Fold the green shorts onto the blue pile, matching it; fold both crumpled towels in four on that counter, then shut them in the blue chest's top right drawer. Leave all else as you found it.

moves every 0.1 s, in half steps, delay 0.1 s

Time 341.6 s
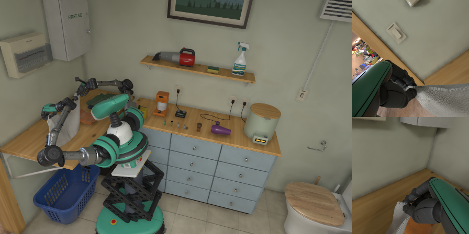C532 R343713644448585500471483594000t520548623i525558627m504548623r488547622l472549609e422706685 L324714563463593509590538480000t516454623i522442626m504447624r487450622l473448609e365714475

hold
hold
hold
hold
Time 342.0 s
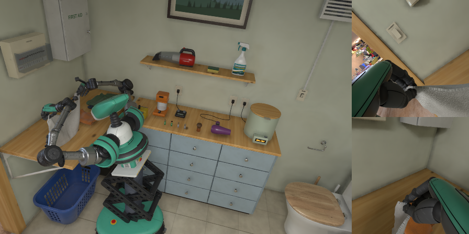C532 R343713644448585500471483594000t520548623i525558627m504548623r488547622l472549609e422706685 L324714563463593509590538480000t516454623i522442626m504447624r487450622l473448609e365714475

hold
hold
hold
hold
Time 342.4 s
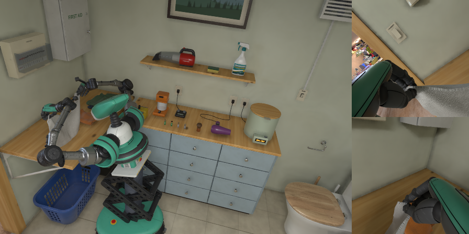C532 R343713644448585500471483594000t520548623i525558627m504548623r488547622l472549609e422706685 L324714563463593509590538480000t516454623i522442626m504447624r487450622l473448609e365714475

hold
hold
hold
hold
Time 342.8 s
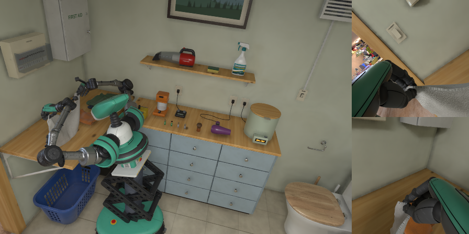C532 R343713644448585500471483594000t520548623i525558627m504548623r488547622l472549609e422706685 L324714563463593509590538480000t516454623i522442626m504447624r487450622l473448609e365714475

hold
hold
hold
hold
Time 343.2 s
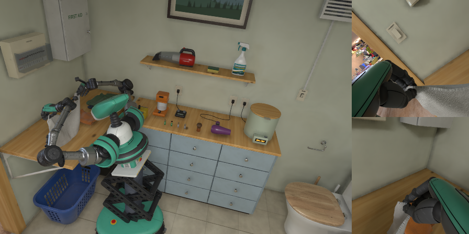C532 R343713644448585500471483594000t520548623i525558627m504548623r488547622l472549609e422706685 L324714563463593509590538480000t516454623i522442626m504447624r487450622l473448609e365714475

hold
hold
hold
hold
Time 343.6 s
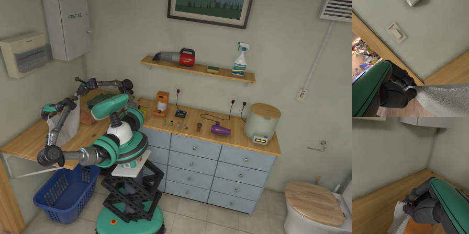C532 R343713644448585500471483594000t520548623i525558627m504548623r488547622l472549609e422706685 L324714563463593509590538480000t516454623i522442626m504447624r487450622l473448609e365714475

hold
hold
hold
hold
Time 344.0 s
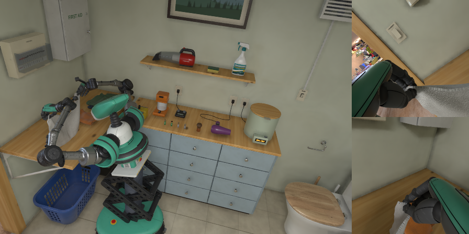C532 R343713644448585500471483594000t520548623i525558627m504548623r488547622l472549609e422706685 L324714563463593509590538480000t516454623i522442626m504447624r487450622l473448609e365714475

hold
hold
hold
hold
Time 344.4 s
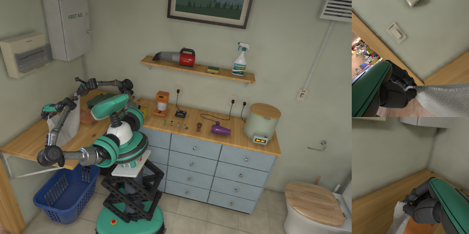C532 R343713644448585500471483594000t520548623i525558627m504548623r488547622l472549609e422706685 L324714563463593509590538480000t516454623i522442626m504447624r487450622l473448609e365714475

R472494502498502500500 L472494502e499496504
R442488507497504503500 L442488507500500502500
R430490508497506503500e468488477 L430490508501500504500
R432492509498506502500 L432494507501500504500
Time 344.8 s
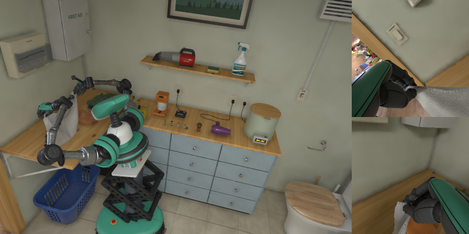C532 R331711645447585500474484595000t520548623i525558627m504548623r488547622l472549609e417704681 L312713564462592509590539480000t516454623i522442626m504447624r487450622l473448609e364714477

R438490508499506504500 L438492508501500504500
R442492505497506505500 L444492507501500506500
R446494504497506505500 L444496505
R446496504497506505500 L446498504501500504500e492498512
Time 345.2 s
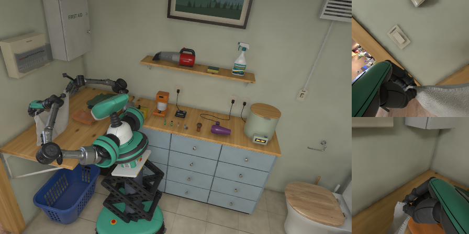C532 R319709646445584500478486597000t520548623i525558627m504548623r488547622l472549609e410703676 L301711565460591509589541480000t516454623i522442626m504447624r487450622l473448609e360715481

R446498504497506503500 L446498506503500503500
R446500504497506503500e471496472 L446496504
R446500504e473496471 L443502503
R445500502499504504500e471500470 L445502502500500502500
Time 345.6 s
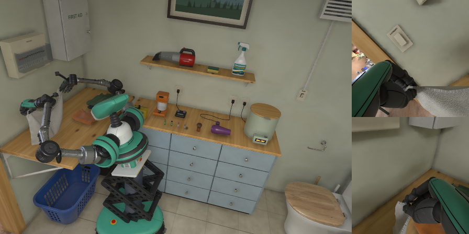C532 R305709647444583501483487598000t520548623i525558627m504548623r488547622l472549609e403703670 L287712566459591510589542480000t516454623i522442626m504447624r487450622l473448609e358715484

R449502501497504503500e469504470 L449504503
R455504502497504503500e473504473 L455504502501500504500
R469504501499504504500 L469504501
R482506500498504502500 L482508500
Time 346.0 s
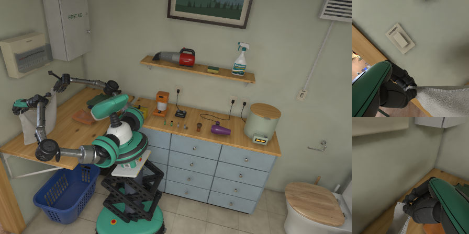C532 R296711648442582501486489598000t520548623i525558627m504548623r488547622l472549609e397704664 L278713567458590510588543480000t516454623i522442626m504447624r487450622l473448609e356716487

R496512499 L496514499500500500500
R506522499500502498500 L506524499500500498500
R512534499501502496500 L514534497499500496500
R518540496 L518540496499500494500
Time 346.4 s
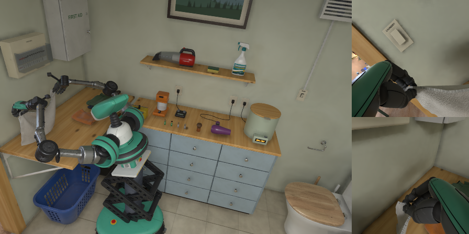C532 R298717647444583502487489599000t520548623i525558627m504548623r488547622l472549609e397705665 L280719566460591509589541480000t516454623i522442626m504447624r487450622l473448609e355718486

R525542494501500496500 L525540494498500492500
R533540492500500492500 L534538494497500488500e507506484
R541540491500502492500 L541538491497500486500e510504481
R546542487501502494500 L545540490497500486500e512506479
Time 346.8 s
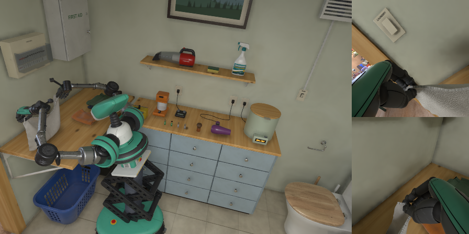C532 R306726646448585503487489599000t520548623i525558627m504548623r488547622l472549609e399707670 L288728565467594508592534479000t516454623i522442626m504447624r487450622l473448609e357720482

R549546489500500490500 L546546487497500486500
R547546489499500488500e514504517 L545546490497500486500
R547550489499502488500 L547548489496500484500
R549552489499502486500e513502513 L549552489496500484500
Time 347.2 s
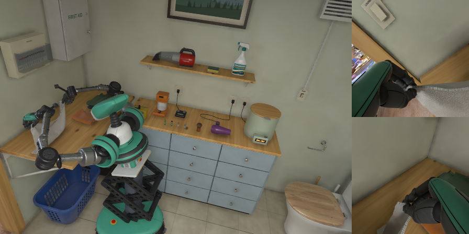C532 R316737643454589503487491599000t520548623i525558627m504548623r488547622l472549609e402709675 L298739562477597506595523479000t517454623i522442626m504447624r487450622l473448609e359723477

R549556489500500484500e518488506 L549554489496502484500
R550556486500500484500e518478500 L549556489496504484500
R550558486500502484500e511490502 L551558488496504484500
R550558486502502483500e506494501 L553560488496504482500
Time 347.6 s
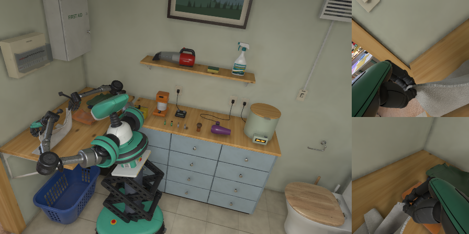C532 R326748641463593503487491599000t520548623i525558628m504548623r488547622l472549609e406707676 L308750560487599504596514476000t517454623i522442626m504447624r487450622l473448609e362726472

R551562488502502481500e505490495 L551562488494504483500
R549560489502502481500e499496496 L549560489494506485500
R547560489502502481500e495500495 L549560489496506482500
R544558488502500481500e495490489 L545556490496504484500
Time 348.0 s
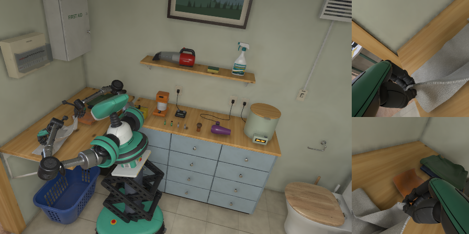C532 R339764638478597506487491599000t520548623i525558628m504548624r488547622l472549609e406706675 L321766557501600501596500472000t517454623i522442626m504447624r487450622l473448609e365731468

R542554488502498483500e494496491 L543554490495504489500
R542550488503498485500e490504494 L543550492496502491500
R539548491503498485500e489510498 L539546493498502492500
R531540493501498485500e489510498 L533538492499502494500
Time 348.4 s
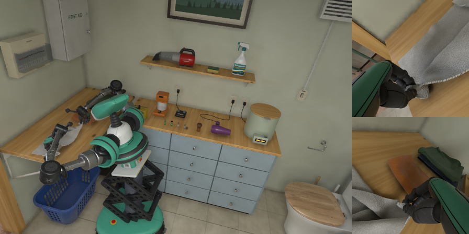C532 R347774636487599507485491598000t520548623i525558628m504548624r488547622l472549609e404706674 L329775556506600498595494471000t516454623i522442626m504447624r487450622l473448609e367734465

R525534494502498489500 L527532494499502496500
R521528495501498494500 L523526495
R516520496501500494500 L518520496500500498500
R512516497 L512516497
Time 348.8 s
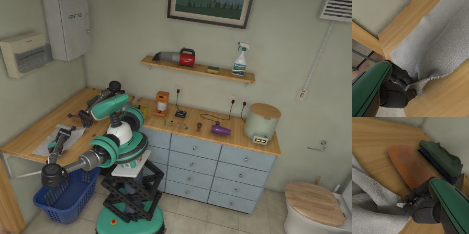C532 R352781635494599508484491598000t520548623i525558628m504548624r488547622l472549609e402708674 L334782554508600498595491470000t516454623i522442626m504447624r487450622l473448609e369736463

R506508499499500496500
R502502500500500498500 L502502500
hold
hold
R504500499t498517492i494481493m500498499l500501500
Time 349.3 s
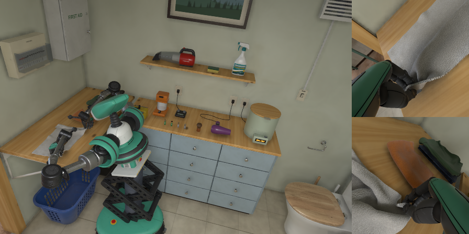C532 R353782635495600508484491598000t520548623i525558628m504548624r488547622l472549609e402709674 L335783554508600498595491470000t516454623i522442626m504447624r487450622l473448609e369737463

Rt497508496i495487495m500501500r500503500l500503500
R504498501t496491500i497500498m500509501r500507499l500511501
R507498503t497492502i499495498m500506502r500506500l500506500
R507498503t496485502i499500497m500512502r500508500l500508500
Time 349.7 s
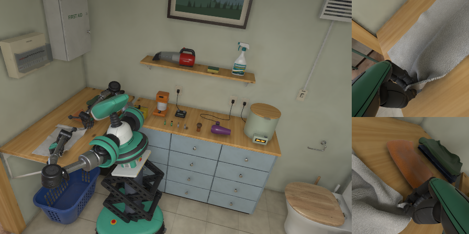C532 R354782635495600508483491598000t518543623i522559627m504553624r488553621l472557610e402709674 L335783554508600498595491470000t516454623i522442626m504447624r487450622l473448609e369737463

R505496503t496488502i499498498l500504500
R505490505500494498500t498488500i500507499m500510500r500509500l500507500
R508482506497488497500t500498500i500503501m500502500r500504500l500503500
R508474508497488495500t501496500i500507501m500505500r500508500l500507500
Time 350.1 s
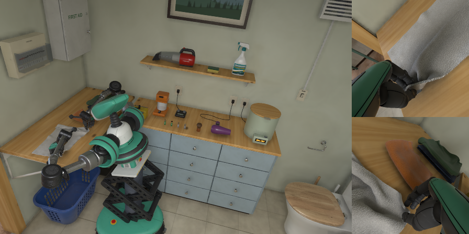C532 R355780636496600507479492597018t514530625i521561625m504563625r488562621l472563609e405708676 L335783554509600498595491470000t516454623i522442626m504447624r487450622l473448609e369737463

R506468507497486495500t501499500i500504500m500502500r500504500l500505500
R503470505497476497500t500493500i500508500m500508500r500508500l500509500
R501474504497466497500t500499500i500502500m500501500r500501500l500502500e538498524
R499474504498462498500t500494500i500505500m500505500r500505500l500505500e545498527
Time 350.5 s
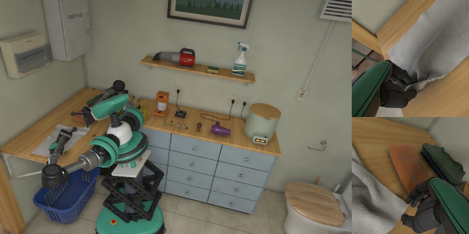C532 R356773637499600504462496592028t515526625i521568625m504569625r487568621l472571609e412708681 L335783554509600498595491470000t516454623i522442626m504447624r487450622l473448609e369737463

R501474504498460498500t500498500i500502500m500501500r500502500l500501500
R501476504498460498500t500493500i500507500m500507500r500507500l500507500
R499478504496462499500t500498500i500502500m500502500r500502500l500502500
R498482502496462499500t500494500i500506500m500506500r500506500l500506500
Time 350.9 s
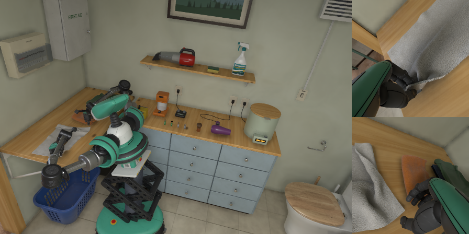C532 R356768638499600501436498577037t515521625i521573625m504573625r487573621l472576609e422710687 L335783554508600498595491470000t516454623i522442626m504447624r487450622l473448609e369737463

R498484502498462498500t500493500i500506500m500506500r500506500l500506500
R500486500500464498500
R498488500498464498500t500499500i500501500m500501500r500501500l500500499e534514515
R498490500497466497500t500499500i500501500m500501500r500502500l500501500e530514514
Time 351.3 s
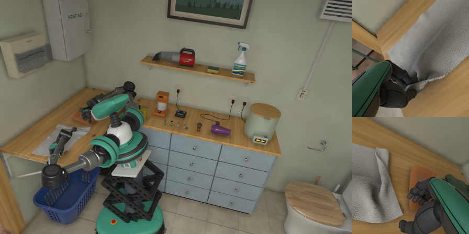C532 R355765638501600500417501556049t515515625i521578625m504579625r487579621l472581609e430714692 L335783554508600498595491470000t516454623i522442626m504447624r487450622l473448609e369737463

R498490500499466496500i500501500m500501500
R498490498499466496500
R498492498497466497500t500499500i500501500m500501500l500501500
R498494498498466498500
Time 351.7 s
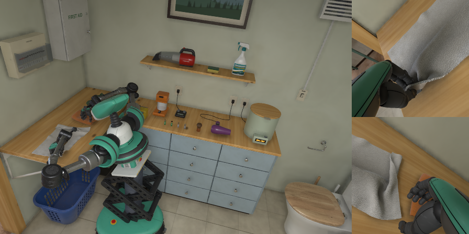C532 R355763638504600499407504536050t515515625i521579625m504579625r487580621l472582610e434719694 L335783554508600498595491470000t516454623i522442626m504447624r487450622l473448609e369737463

R498494498498466498500
R498494498499466496500
R498496498499468496500
R498498498500480498500
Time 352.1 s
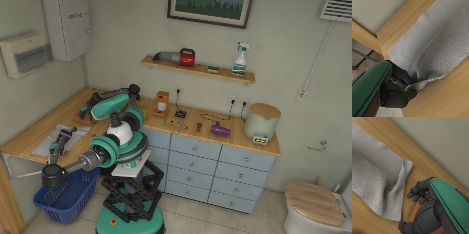C532 R354762638506600500401506510051t515514625i521580625m504580625r487580621l472583609e437722696 L335783554508600498595491470000t516454623i522442626m504447624r487450622l473448609e369737463

hold
hold
R502500500
R502504500i500499500m500499500r500499500l500499500
